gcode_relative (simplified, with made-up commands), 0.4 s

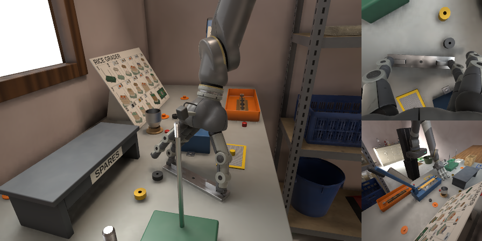R 511 -57 33, 21 28 -94, 80 -60 0, 138, tips 0 -83 177, 30 111 168, 0 78 180, -30 111 168. Base. Camera 482 397 356, 11 -91 -39, -99 -11 -4

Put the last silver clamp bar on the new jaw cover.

G91 G1 X0.1 Y-0.4 Z12.2 A-0.4 B-0.1 C-0.5 S123.2
M100 (index) 0.0 -9.3 4.8
M100 (ring) 0.0 -6.2 4.4
